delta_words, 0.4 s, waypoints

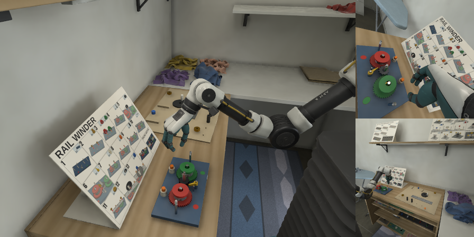R 0 529 641, 0 100 0, -88 1 -48, 24, tips 15 27 124, 24 66 125, 6 66 125, -10 40 66, -22 39 59. Base. Camera 642, 0 54 84, 100 0 0

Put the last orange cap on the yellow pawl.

R right 57 down 2 away 123 cw 26 open 1t500499500i500499500m500500500r500500499l501501500
